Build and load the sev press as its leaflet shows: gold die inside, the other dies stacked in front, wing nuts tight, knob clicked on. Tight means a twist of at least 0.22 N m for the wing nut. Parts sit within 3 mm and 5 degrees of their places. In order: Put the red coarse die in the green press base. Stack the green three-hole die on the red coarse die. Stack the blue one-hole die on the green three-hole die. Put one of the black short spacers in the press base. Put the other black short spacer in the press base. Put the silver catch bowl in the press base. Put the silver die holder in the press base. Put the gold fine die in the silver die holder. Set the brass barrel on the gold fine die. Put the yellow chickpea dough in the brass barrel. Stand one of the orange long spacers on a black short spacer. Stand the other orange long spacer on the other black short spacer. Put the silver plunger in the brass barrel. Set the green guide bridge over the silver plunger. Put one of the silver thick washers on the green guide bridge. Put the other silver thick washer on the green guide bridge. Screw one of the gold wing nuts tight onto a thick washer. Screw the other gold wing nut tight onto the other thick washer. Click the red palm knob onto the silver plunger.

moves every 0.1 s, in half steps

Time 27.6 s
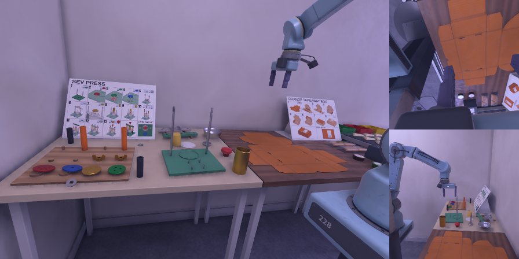C517 R587504429500600501477499597072e612425356

hold
R495504484500498500500
R488510461500492500500
R478516431498486498500
R471522407498480498500
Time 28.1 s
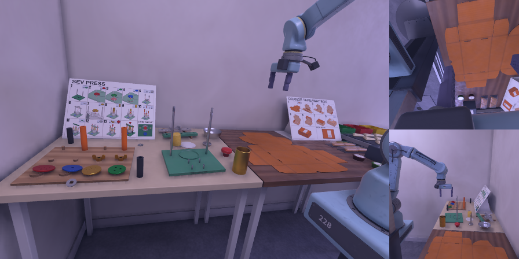C517 R584506419501600500470500595072e613423351

R466526394498478498500
R466528386498476498500
R466530386496474498500
R463528384496474498500
R464528386496474498500
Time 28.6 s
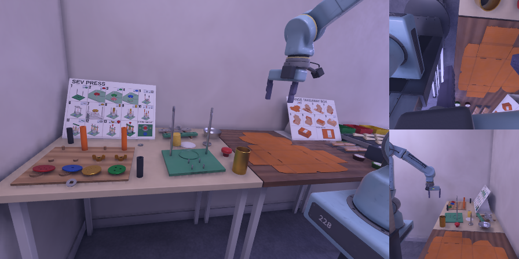C517 R574514388503600498448503586072e616421335

R466528386496472498500
R464528386496472498500
R464526388496472498500
R464526388494472498500
R464528386494470498500
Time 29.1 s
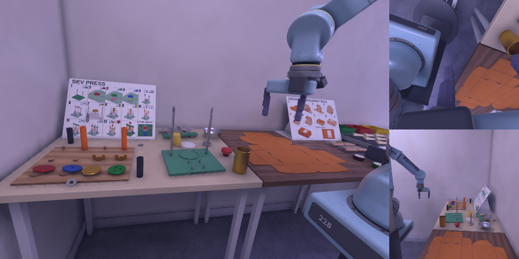C517 R564522357506600496427507568072e618421327

R462528386494470498500
R462526388494470500500
R462526388494470500500
R462526388494470500500
R460526386492468500500
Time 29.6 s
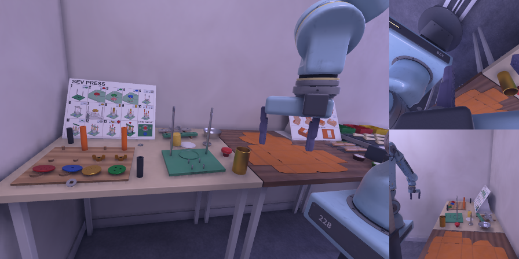C517 R554529326508599493411510544072e610422331

R460526386492468500500e420512539
R460526386492468500500e406520537
R458526386492468500500e397526524
R459528384492468500500
R457528382492468500500
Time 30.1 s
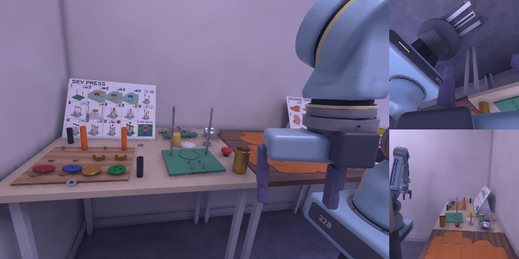C517 R544537295511599490402513514072e585427337

R457528384492470500500
R459526384492470500500
R459528384492470502500
R457528384492472502500
R457528384492474500500
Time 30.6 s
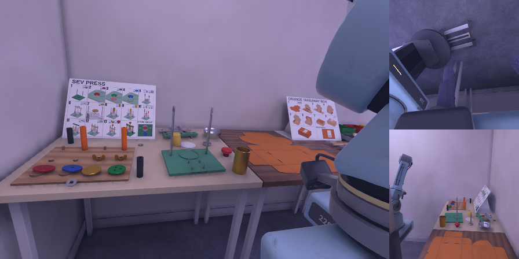C517 R534544263514598487402512486072e560440326

R457528384492474500500
R458530386492476502500
R458530386494478502500
R457530384494478502500
R457532384494480502500
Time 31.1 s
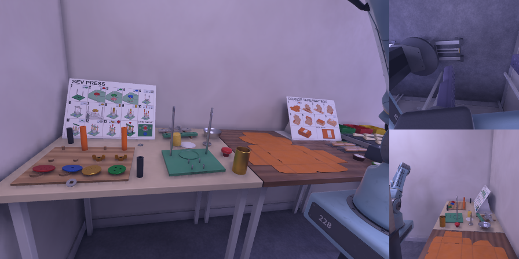C517 R525551235516598486407510465072e545458306

R458532386494482502500
R458532386494484502500
R460530392494488502500
R462526402496492502500
R465524414498494502500
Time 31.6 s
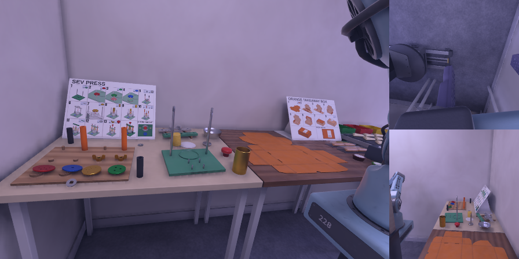C517 R514559204517597484413507452072e540481283

R472520429
R479514453500502500500
R489506479
R496504494
hold
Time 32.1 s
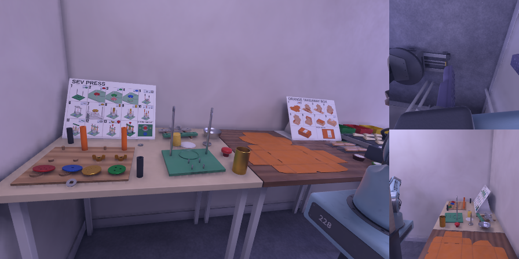C517 R511562195517597484412508452072e542493272

hold
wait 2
B501500497
B503500490
B506500480
B510500471
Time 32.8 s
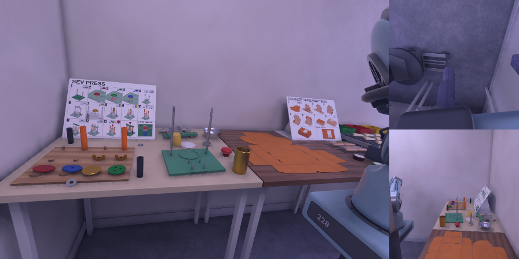C517 R506562199516597483411507455072e539493275

B513500463
B515501456
B518502448
B521502441
B523503435
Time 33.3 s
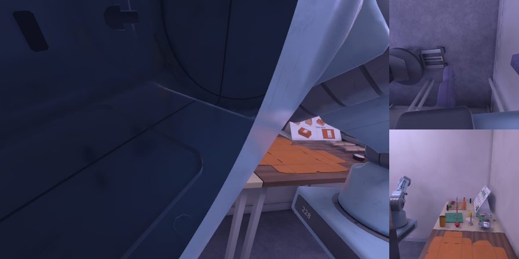C517 R475562221513597481404507471072e521493290

B525505430
B526507426
B528509422
B529511419
B528513419
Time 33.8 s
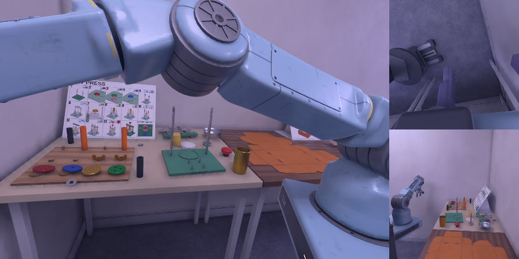C517 R435562264507597478400507499072e499493317

B527515418
B526516419
B525517419
R500500500 B523518423
B521518426
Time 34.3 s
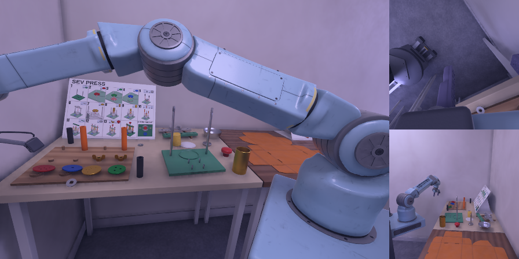C517 R408562316500597476405507529072e485493347

B518518430
B515518434
B513516440
B511515447
B508513455
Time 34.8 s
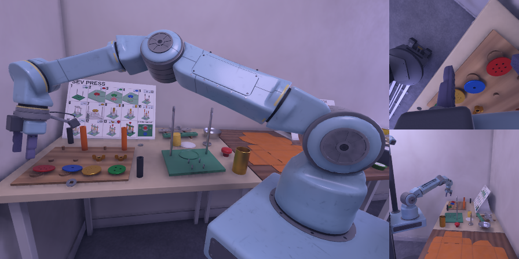C517 R399562357495597477414508551072e481493369

B506511463
B505508472
B503505480
B501503489
hold
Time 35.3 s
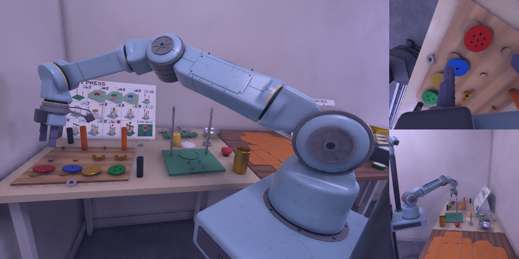C517 R399562373493597478420507559072e482493378

hold
hold
hold
hold
R500504500
R500516500e500516500
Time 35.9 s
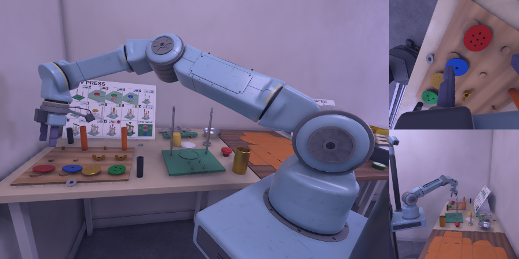C517 R399562373493597478420507559072e482493378

R500534500e500534500
R500546500e500544500
R500548500e500544500
R500546500e500544500
R500536500e500540500
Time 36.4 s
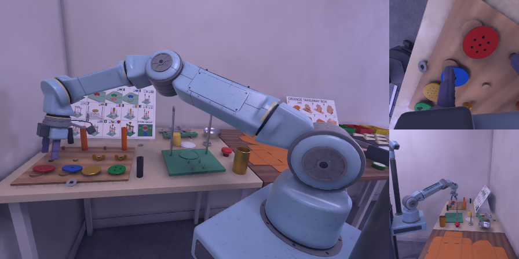C517 R399573373493597478420507559072e481504378

R500518500e502524500
hold
hold
hold
hold
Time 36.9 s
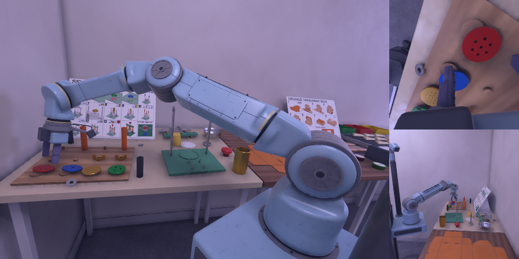C517 R399576373493597478420507559072e482507378

R486502493500500500493
R471502490
R477502491
hold
hold
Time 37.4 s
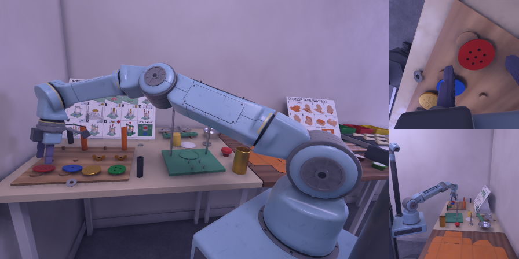C517 R395576372493597478420507559065e478511374

hold
hold
hold
R498518500502498502500
R496532502
R496538500502500502500
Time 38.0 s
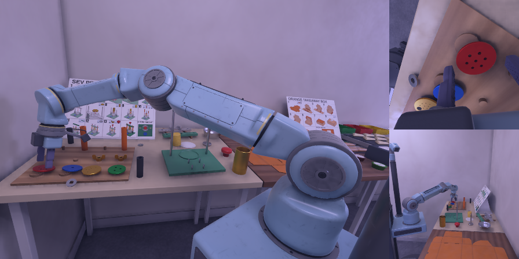C517 R394580372492597479419506559065e478513374

R496528498
R498514498
R498506500
hold
hold
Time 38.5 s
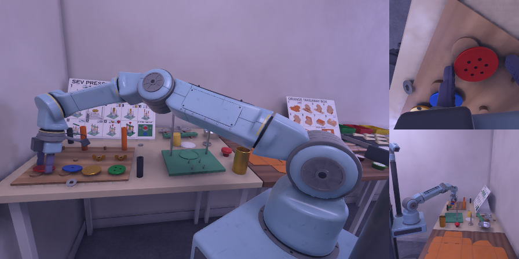C517 R394583372491597479419505559065e477515374

R500500500500500500487
hold
hold
R500500502500500500494
hold
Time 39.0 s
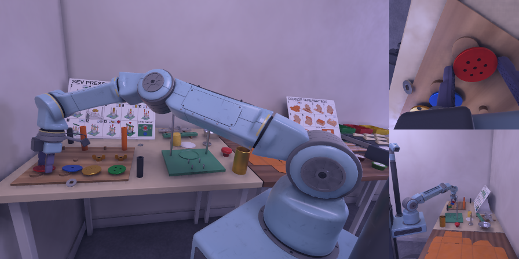C517 R394583372491597479419505559054e477515374

hold
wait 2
R502482500
R506462502
R528448506
R553446511500502498500
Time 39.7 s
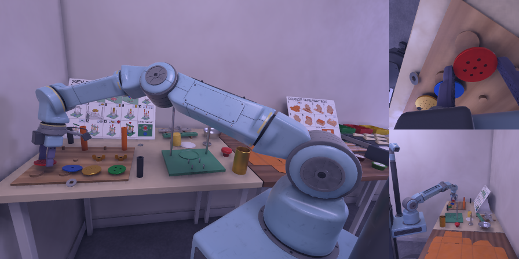C517 R395578372491597479419505559054e480508376

R575450518
R591458521502504498500
R604466524504504498500
R610470524504506496500
R614476524504508496500e586424529
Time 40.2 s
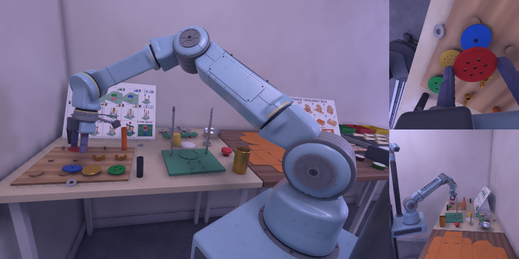C517 R421566378492598482422505562054e500483386

R616482526504508496500e587430523
R616486526504508496500
R618490523506510494500
R618496523506512494500
R618500525506514494500
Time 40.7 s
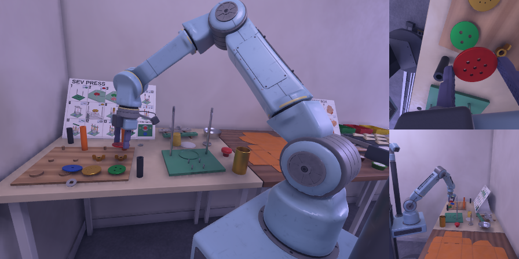C517 R449563384494599487427505568054e522465388

R616504526508514494500
R614508524508512496500
R616512526508512496500
R614516528506512496500
R610522526506512496500
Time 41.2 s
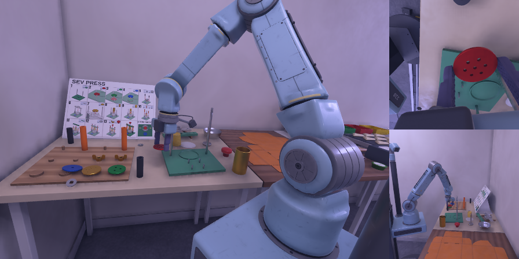C517 R483565392497600494437503578054e539454384

R612526526506512496500
R606528524506510496500
R597530523506508498500
R575528516504506498500
R551524509504504498500
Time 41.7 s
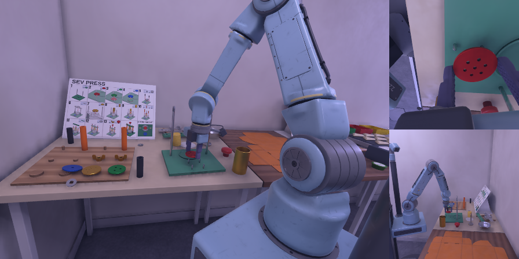C517 R510573398499600499444501583054e548451384

R526516505
R512508501
R504502502500502500500
hold
hold
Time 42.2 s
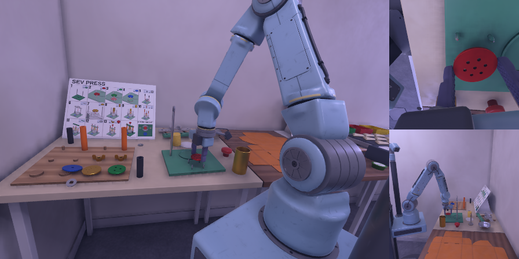C517 R514575399500600500445500584054e548451384

R496510498502500500500
R492520496504500502500
R494522496
R498518498
R500518500
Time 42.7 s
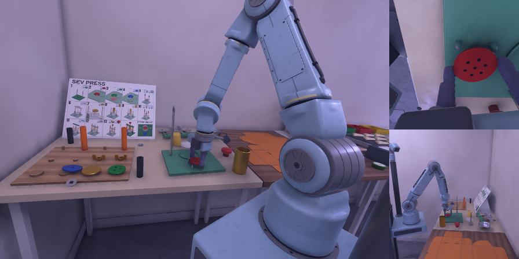C517 R513579398499600502445498584054e543453385

R500518498
R500518498
R500516500
R500510502
R500504500
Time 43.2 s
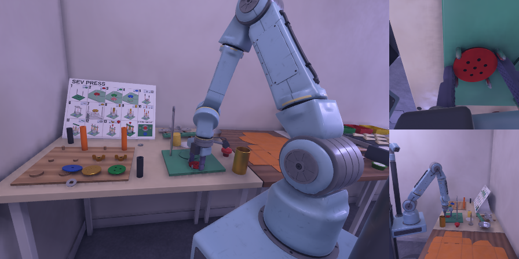C517 R513584398499600502445498584054e538456386

hold
hold
R500500500500500500510
R500500500500500500508
hold
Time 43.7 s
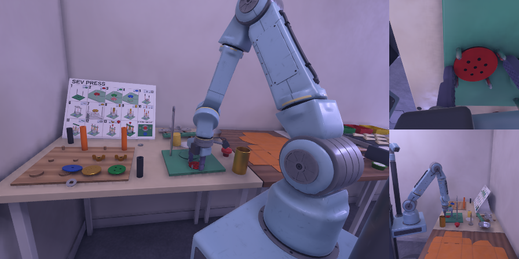C517 R513584398499600502445498584063e538456386

hold
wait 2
R502486498
R500470496
R492454494
R475444491
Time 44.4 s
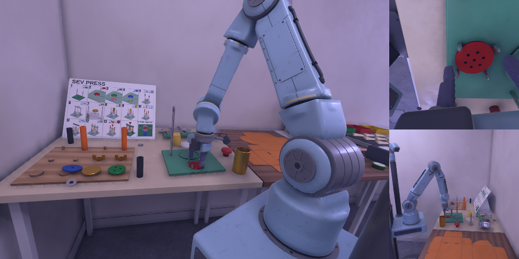C517 R513579398499600502445498584063e543452384

R449440481
R422442468498500498500
R403452455
R397466448
R393484442498500500500
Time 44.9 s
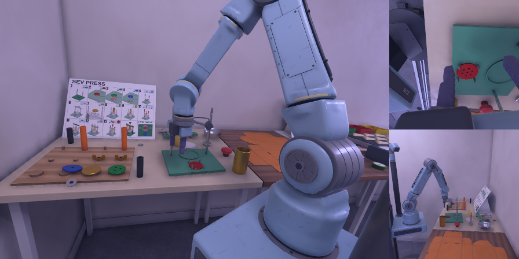C517 R491564388500600501445499584063e540449375

R391500444
R387514452
R386526462e415548513
R397538480
R408546495
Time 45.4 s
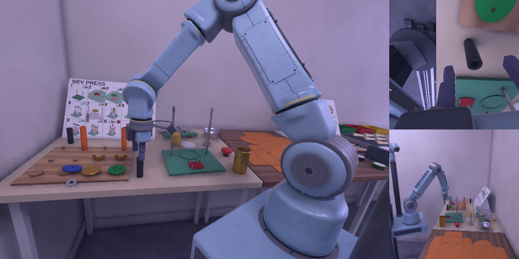C517 R461569376500600500446500584063e519459377

R435544512500498500500
R459538522
R483520517
R494506506
hold
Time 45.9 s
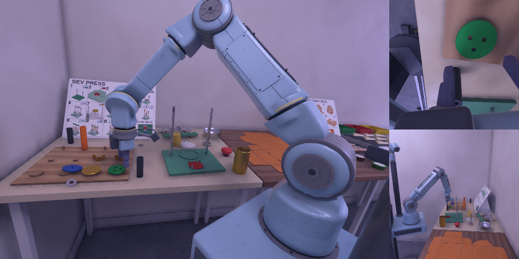C517 R451576379500600500445500583063e510468380

hold
hold
B502505501
B505510503
B506511503
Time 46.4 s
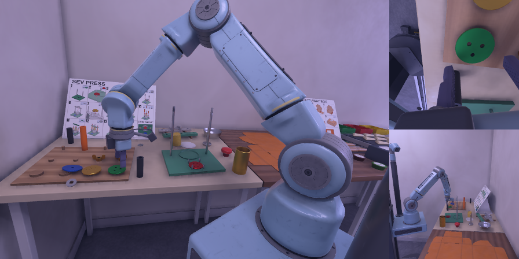C517 R448576378500600500444500583063e507468379

hold
hold
hold
hold
hold
R498516498
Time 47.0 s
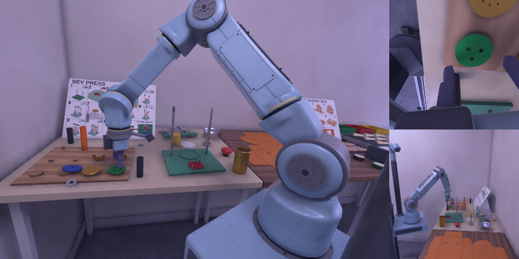C517 R447576378500600500444500583063e506468379

R494532498502500502500
R494534498
R498526500
R498516502
hold
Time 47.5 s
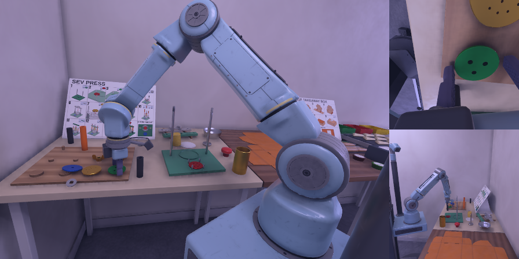C517 R446583377499600501444499583063e502472379

R498500500
R500500500500502500489
R500500500
hold
hold
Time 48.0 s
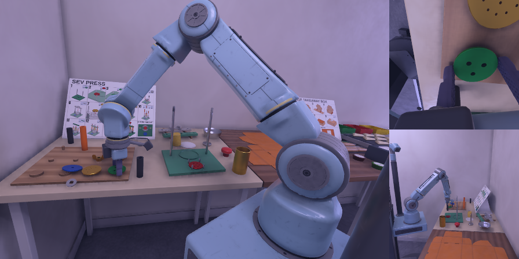C517 R446583377499600501445499584055e501472379

hold
R500500500500498500495
hold
hold
R502474502
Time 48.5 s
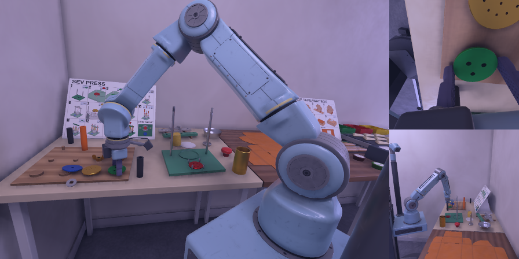C517 R446583377499600501444499583055e502472379

R506446506
R525424517
R544420530
R564428536
R582444537
